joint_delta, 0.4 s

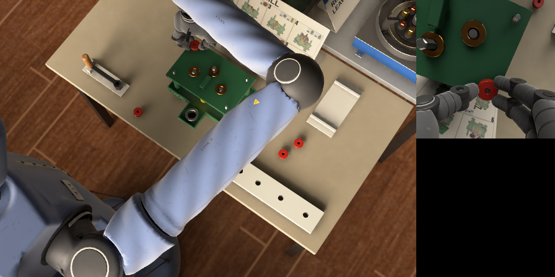R joints 105 16 -111 101 -71 11 66, 734 30 980, -1 0 -100, -30 95 1, 20, tips 0 -21 176, 15 21 177, -15 20 177. Torso joints 733. Base. Camera 196 -504 2509, 19 20 -96, 59 -81 -5

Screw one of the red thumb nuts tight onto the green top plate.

R469508544494458474941485t500521490i500485495m500485494 B500500500
